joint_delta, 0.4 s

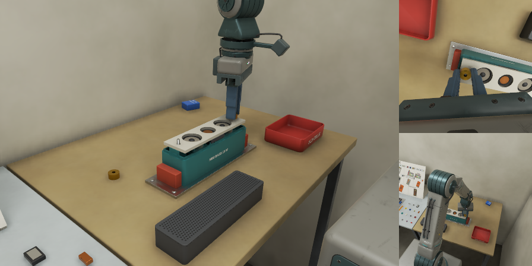R joints -2 26 -4 120 3 34 151, 488 -11 894, 0 -1 -100, -42 91 -1, 21. Torso joints 511. Camera 69 514 1138, 64 -65 -41, -70 -71 2

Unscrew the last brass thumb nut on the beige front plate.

R533498539503470497367490
